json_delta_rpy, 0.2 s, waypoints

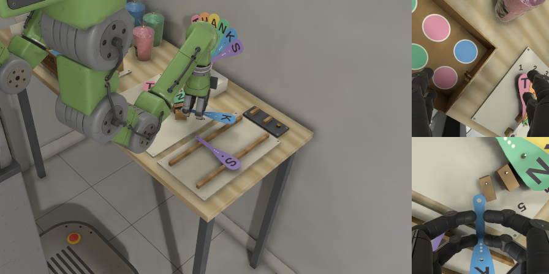R 469 -117 834, 1 -1 -100, 87 50 0, 7, tips 18 -12 130, 18 11 131, -18 11 131, -18 -11 131. L 404 232 912, 28 -3 -96, 59 -78 20, 126, tips 18 74 147, 18 -74 147, -18 -74 147, -18 74 147. Base. Camera -287 -766 1671, 57 45 -68, 68 -72 9

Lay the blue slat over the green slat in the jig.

{"right": {"position": {"x": -35.2, "y": 64.5, "z": -1.2}, "rotation": {"roll": 0.5, "pitch": 0.2, "yaw": 21.3}, "grip": 0.00, "thumb": {"thumb_x": 0.0, "thumb_y": 3.0, "thumb_z": -1.7}, "index": {"index_x": 0.0, "index_y": -7.5, "index_z": -3.8}, "middle": {"middle_x": 0.0, "middle_y": -8.5, "middle_z": -5.0}, "ring": {"ring_x": 0.0, "ring_y": 9.5, "ring_z": -5.1}}, "left": {"position": {"x": 0.2, "y": -0.1, "z": 0.0}, "rotation": {"roll": 0.0, "pitch": -0.1, "yaw": 0.0}}, "base": {"forward": 0.2, "left": 0.0, "turn_left": 0.0}}
